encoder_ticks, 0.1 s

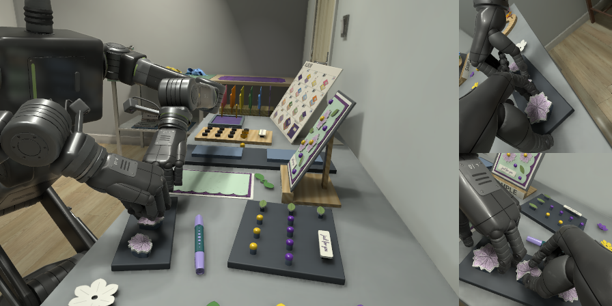R joints 75 48 -62 92 91 -54 4, 575 -145 40, -10 35 -93, 81 58 13, 7, tips 16 27 125, 16 54 126, 6 43 74, -10 40 66, -21 39 59. L joints 83 18 -74 91 70 -60 5, 524 -76 24, 3 -5 -100, -43 90 -6, 66, tips 15 -6 125, 24 -87 125, 6 -87 125, -10 -40 66, -22 -39 59. Torso joints 180. Base. Camera 956 -508 325, -50 80 -32, 84 54 3
2901,2596,1339,3096,3082,1435,2097,7,16,27,125,16,54,126,6,43,74,-10,40,66,-21,39,59,2994,2256,1200,3086,2850,1366,2107,66,15,-6,125,24,-87,125,6,-87,125,-10,-40,66,-22,-39,59,180,0,0,2048

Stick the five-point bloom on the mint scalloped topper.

2900,2595,1339,3095,3081,1437,2095,0,16,39,122,17,46,122,6,43,72,-10,41,64,-21,39,57,2992,2252,1196,3078,2856,1360,2103,66,15,-7,125,24,-87,125,7,-87,126,-10,-41,66,-21,-39,60,179,0,0,2048
